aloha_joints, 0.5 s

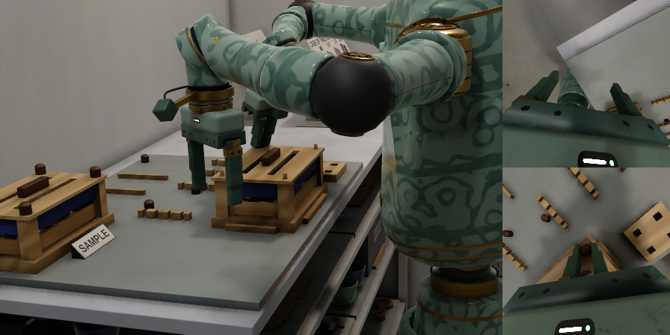R joints 106 42 -102 133 -146 117 93, 409 -188 129, 27 -22 -94, -64 -77 0, 20. L joints 101 74 -83 123 136 -120 -49, 399 337 180, 0 0 -100, 65 -76 0, 96. Torso joints 286. Base. Camera 165 1401 500, 16 -95 -26, -99 -15 -5
[1.755, 1.297, -1.441, 2.151, 2.369, -2.086, -0.858, 0.88, 1.847, 0.725, -1.772, 2.328, -2.553, 2.040, 1.615, 0.18, 0.286, 0.000, 0.000, 0.000]

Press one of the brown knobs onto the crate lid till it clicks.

[1.758, 1.297, -1.441, 2.152, 2.371, -2.088, -0.857, 0.88, 1.846, 0.728, -1.767, 2.325, -2.544, 2.038, 1.609, 0.00, 0.286, 0.000, 0.000, 0.000]
